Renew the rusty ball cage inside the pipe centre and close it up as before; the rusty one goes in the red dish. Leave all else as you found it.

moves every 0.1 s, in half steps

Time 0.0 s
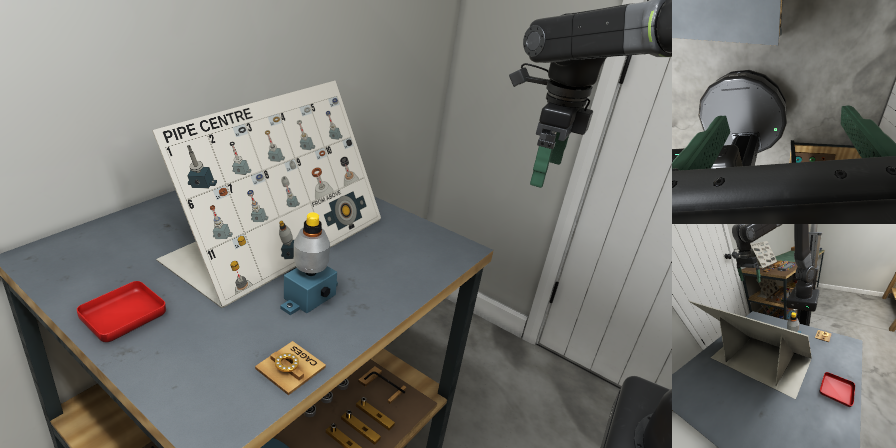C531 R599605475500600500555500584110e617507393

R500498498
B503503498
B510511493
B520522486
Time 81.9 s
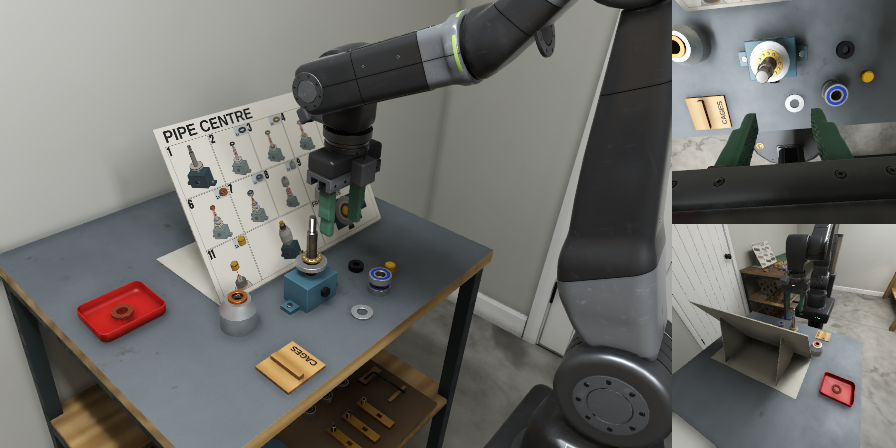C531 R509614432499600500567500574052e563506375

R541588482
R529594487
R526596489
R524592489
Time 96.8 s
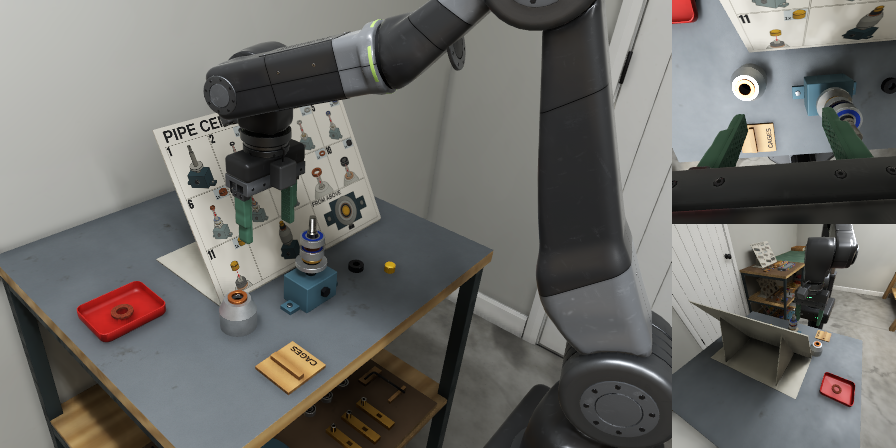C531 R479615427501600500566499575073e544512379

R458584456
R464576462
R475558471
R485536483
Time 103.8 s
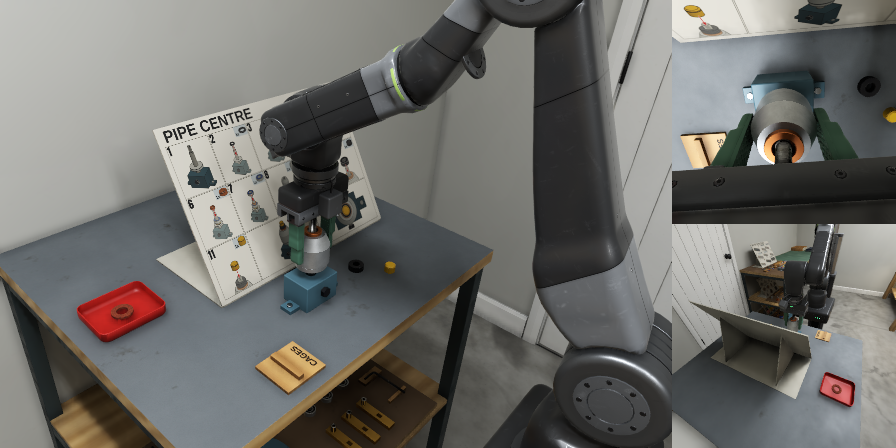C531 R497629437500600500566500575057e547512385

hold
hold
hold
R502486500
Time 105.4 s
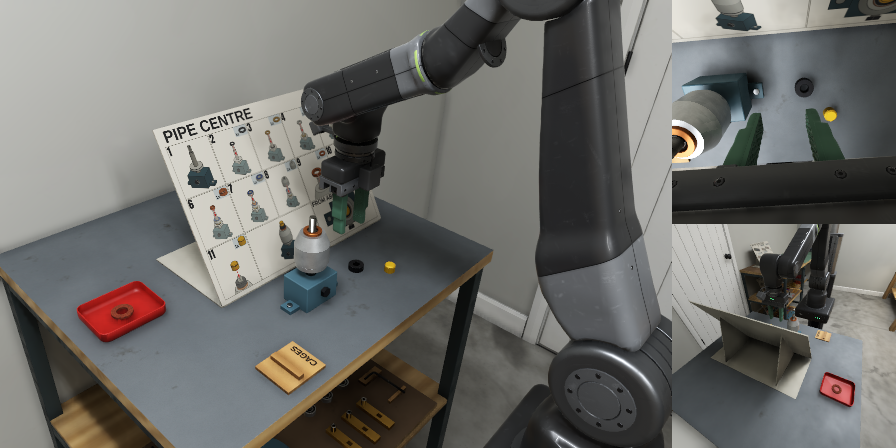C531 R514630456500600499566501575042e552514394

R527590531
R525580525
R517564513
R506540504
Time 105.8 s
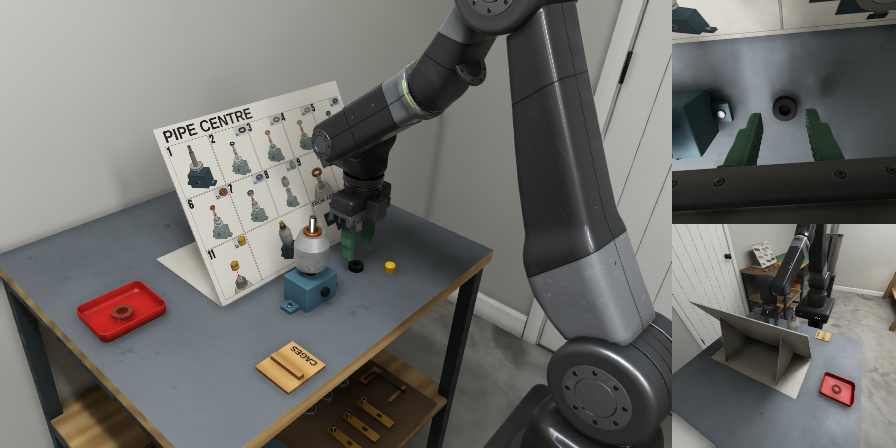C531 R517643460500600500566500575042e548518402

R502516500
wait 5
R500498498
hold
hold
hold
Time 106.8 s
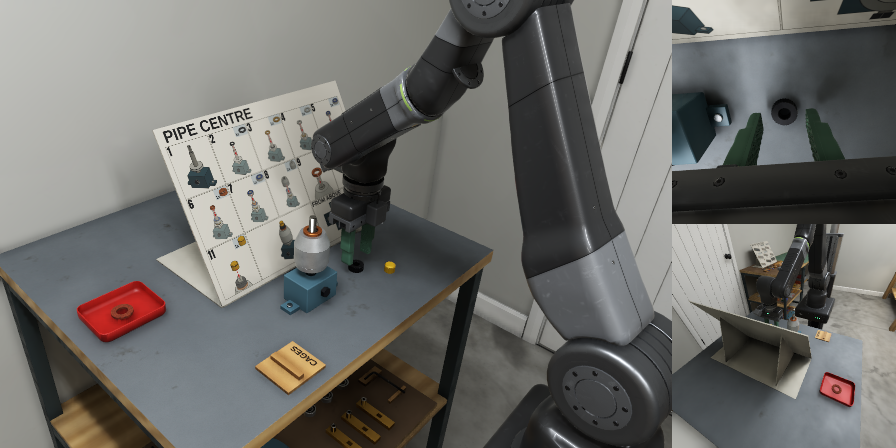C531 R517644460500600500566500575042e547519403

R502514496
R502526496
R502526498
R502518498
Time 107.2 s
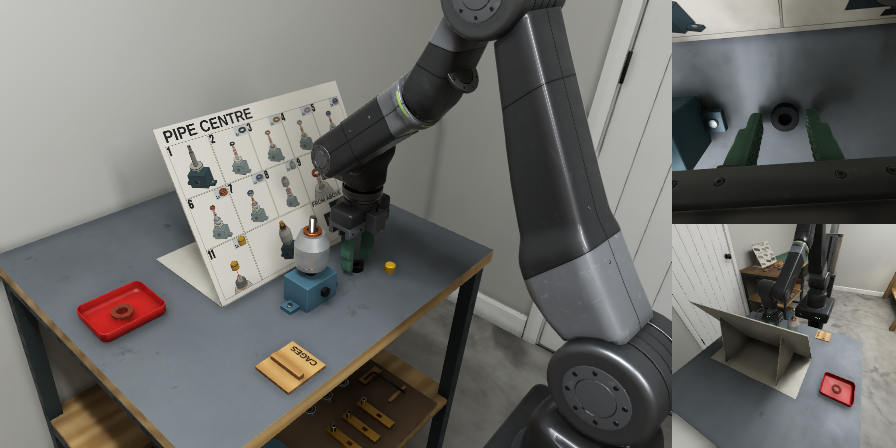C531 R517649460500600500566500575042e545521404

R502510498
hold
hold
R500498498500502500460
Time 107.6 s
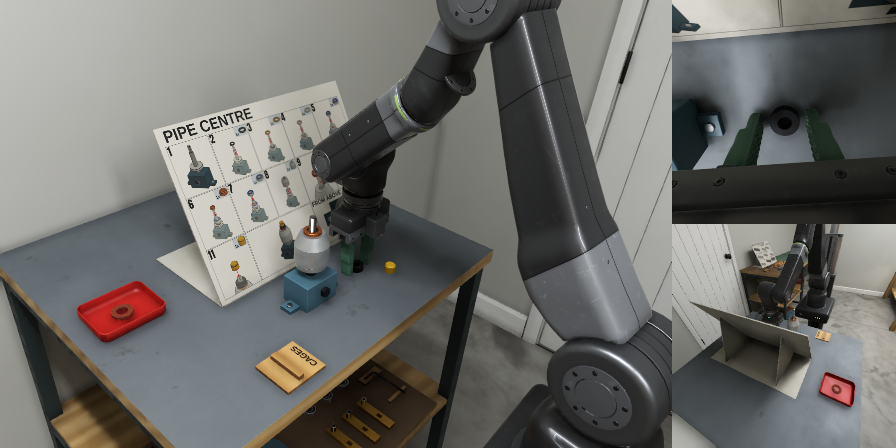C531 R517650460500600500566500575042e544521405

R500498498500502500460
R502498498500500500460
hold
R502498500500500500473
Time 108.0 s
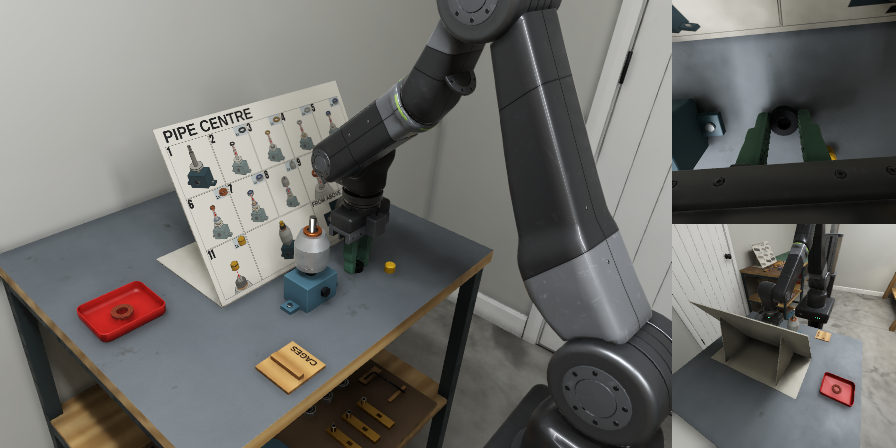C531 R517650459500600500567500575026e544521405

R500498500
R500496498
R500478498500496500500
R502458498500490500500
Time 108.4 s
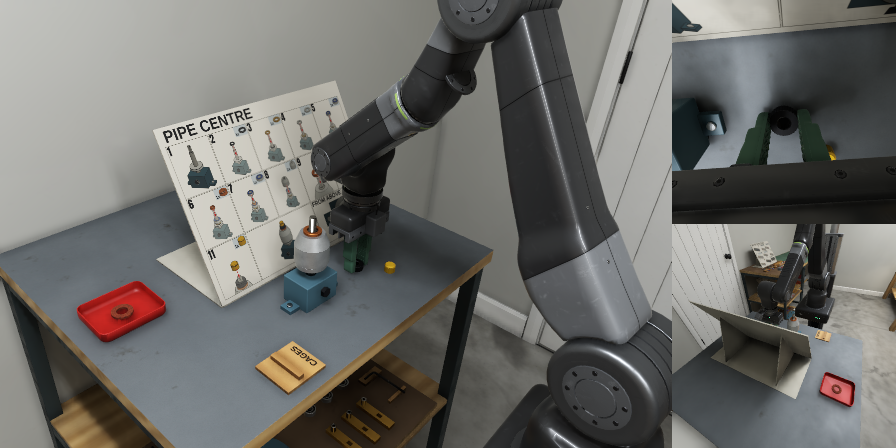C531 R517648460500600500566500575026e545521404

R500438496500478500500
R498426496500470500500
R496422492500464500500
R494426490500462500500
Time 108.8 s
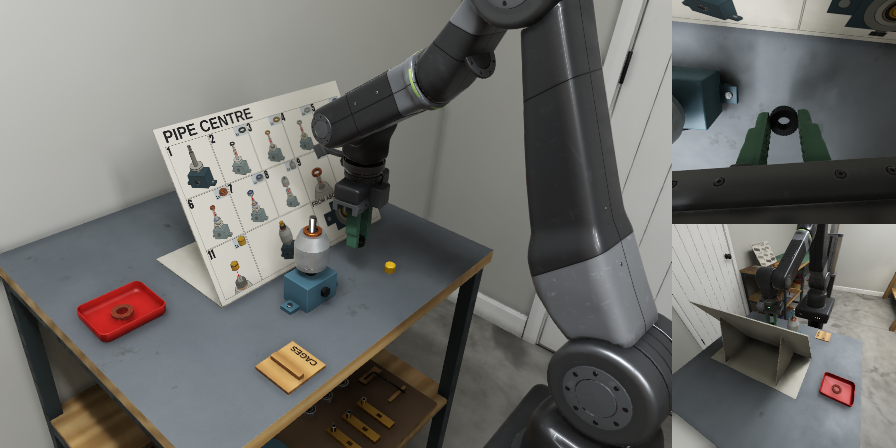C531 R517634459500600500549500587026e551515397

R491430486500462500500
R489434484500464500500
R485436483500464500500
R483440479500462500500
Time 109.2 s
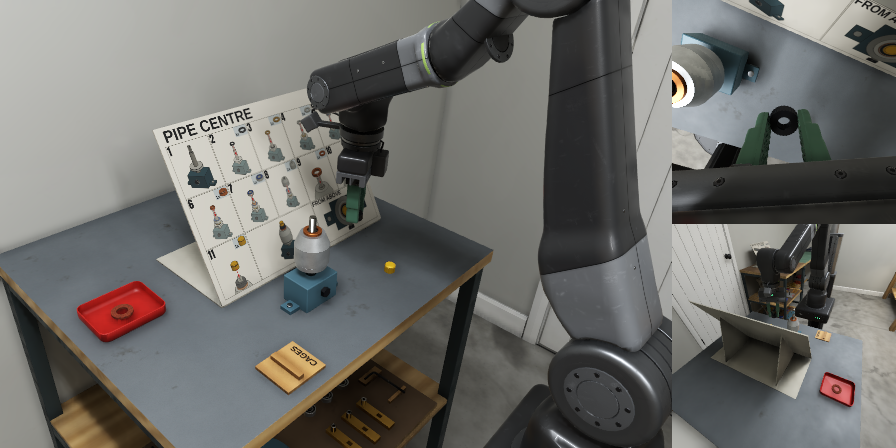C531 R514619456500600500523500597026e556511390

R479442475500462500500
R475444471500464500500
R468454463500464500500
R462462456500462500500
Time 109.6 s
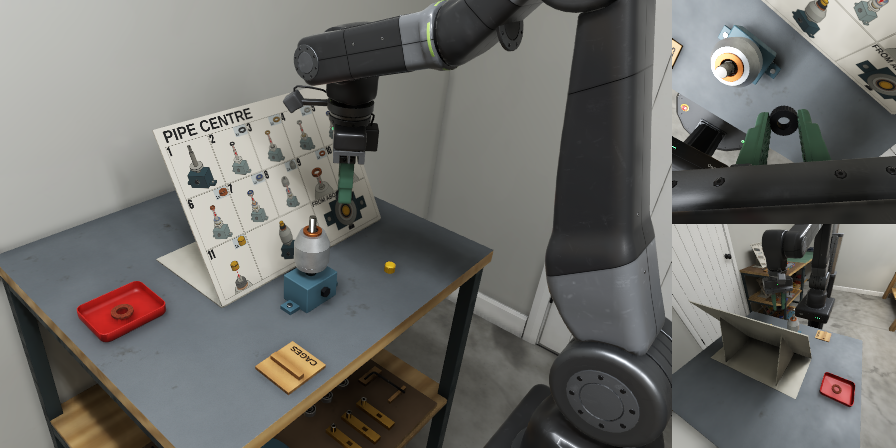C531 R507607449500600500492500600026e559508382

R456480448500462500500
R453496446500464500500
R462512456498472500500
R473520469498480502500
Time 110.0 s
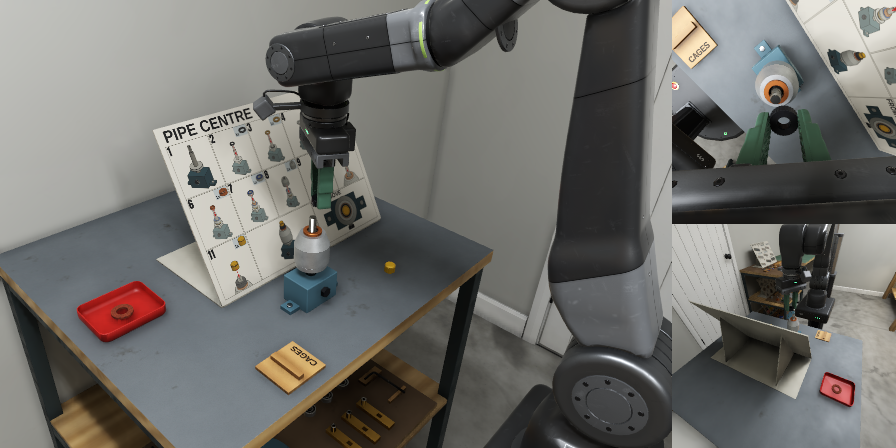C531 R499607439500600500470500595026e557508379

R485514483500488502500
hold
R502498498500500500500
hold
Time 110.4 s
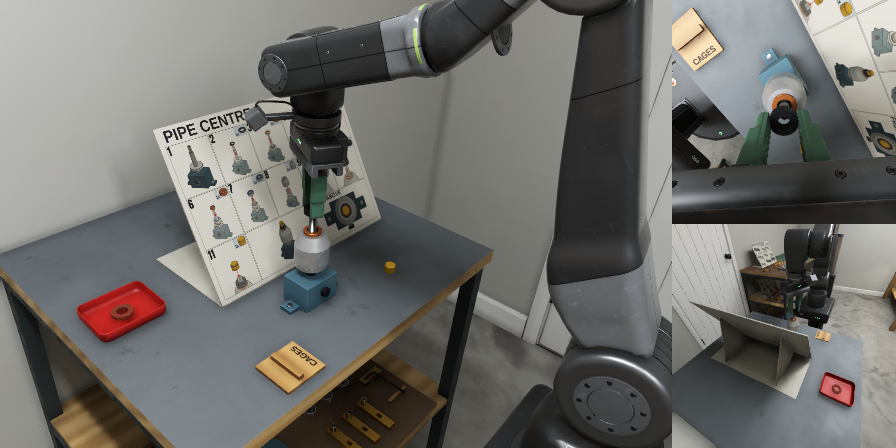C531 R497609437500600500465500594026e556508379

R502500500
R502508500
R502516500
R502520500
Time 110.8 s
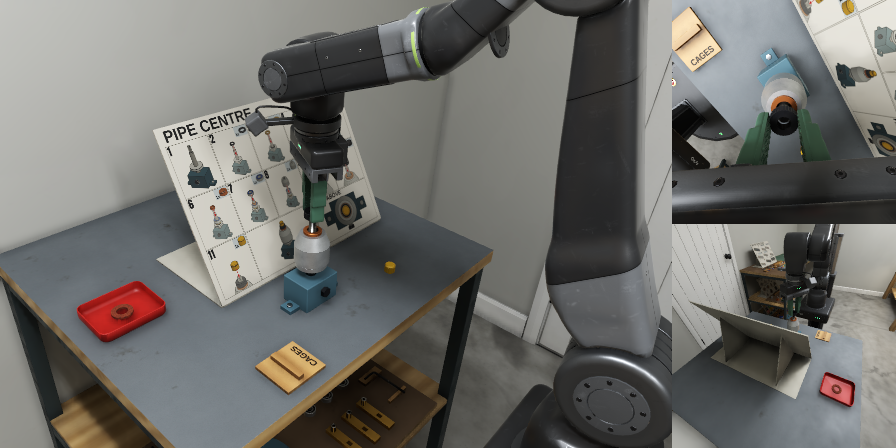C531 R497611437500600500465500594026e555509380

R502518500
R502518500
R502516498
R502508498
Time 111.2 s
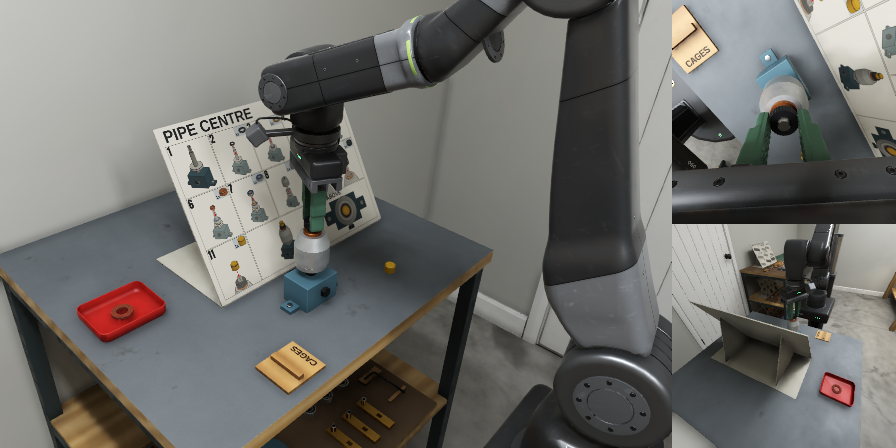C531 R497615437500600500465500594026e554509381

hold
hold
R502502500500544500500
R502502500500586500500
R502502500500602500500
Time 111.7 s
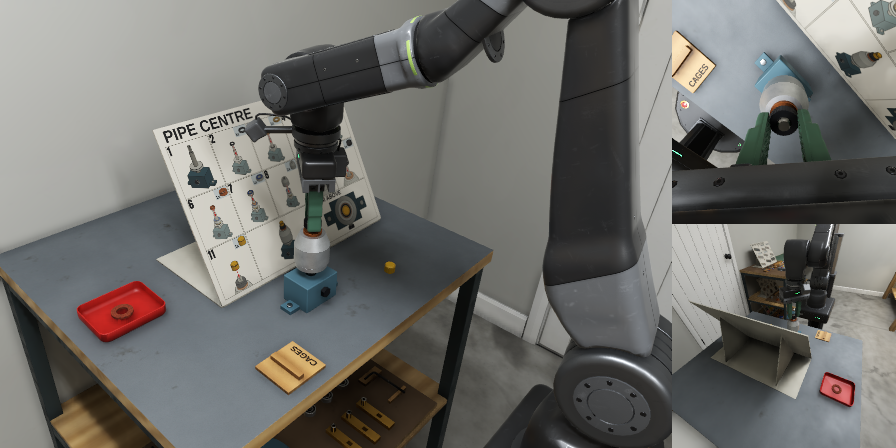C531 R497615437500600500495500600026e553509381

R502502500500604500500
R502502500500606500500
R502502500500606500500
R502502500500606500500
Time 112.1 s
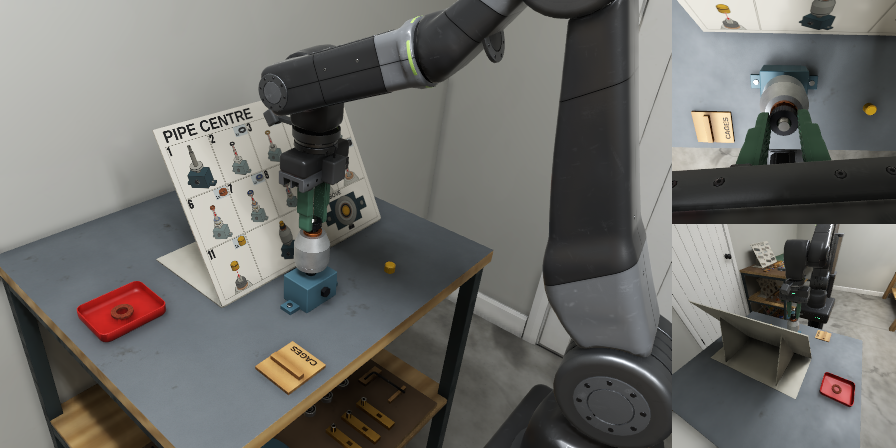C531 R497615437500600500566500575026e553509381

R502502500500606500500
R502502500500606500500
R502502500500606500500
R502502500500606500500
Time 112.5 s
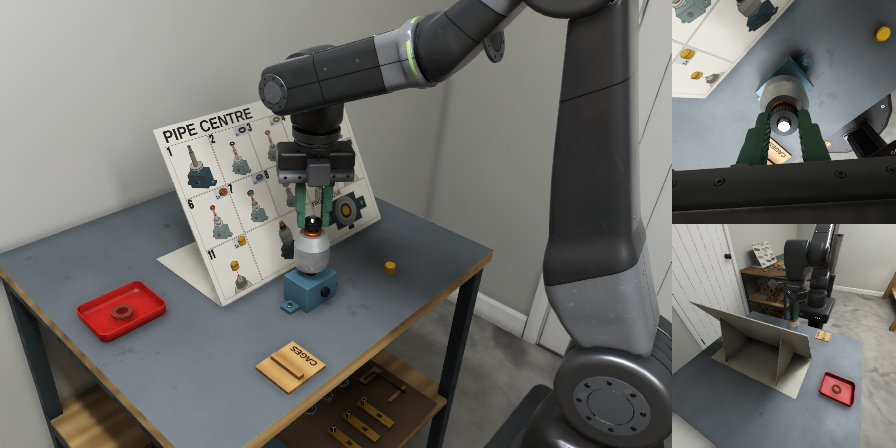C531 R497615437500600500600500507026e553509381

R502502500500606500500
R502502500500606500500
R502502500500606500500
R502502500500604500500
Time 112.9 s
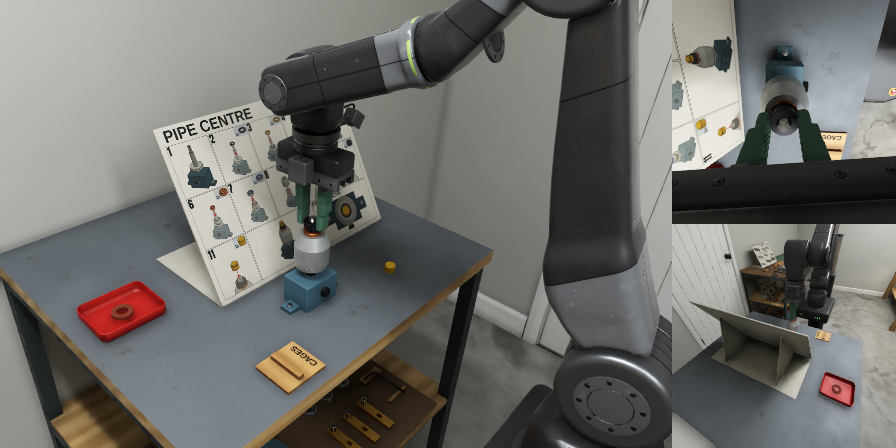C531 R497615437500600500576500435026e553509381

R504502500500604500500
R504502500500606500500
R504502500500606500500
R502502500500606500500
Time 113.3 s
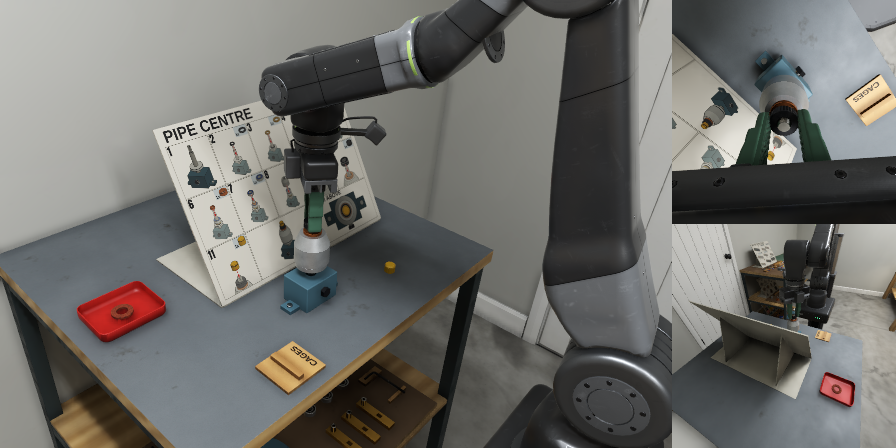C531 R497615437500600500510500400026e554509381

R502502500500598500500
R502502500500562500500
R502502500500524500500
hold
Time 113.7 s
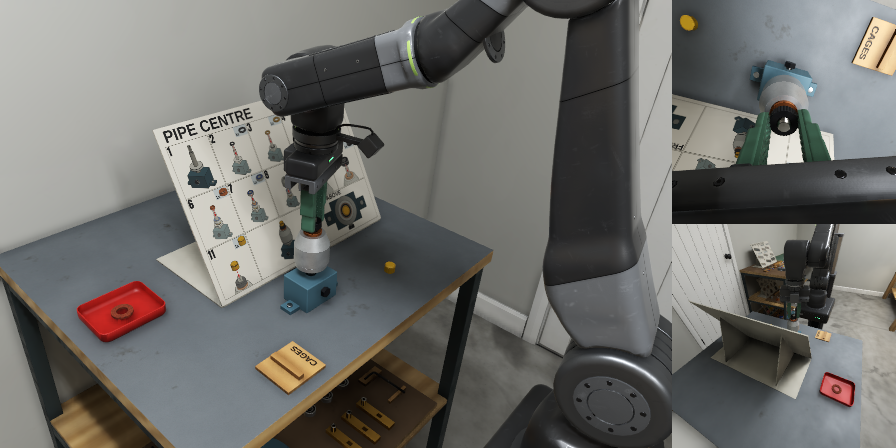C531 R497615437500600500464500407026e554509381

hold
R502502500500502500510
R502502500500500500509
hold
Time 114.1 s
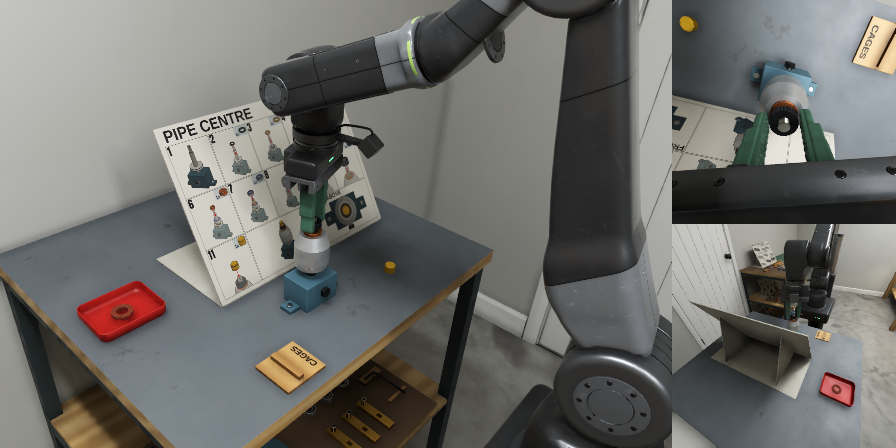C531 R497615437500600500463500407036e554509381

hold
R502498498500494500500
R502498498500454500500
R502498498500412500500
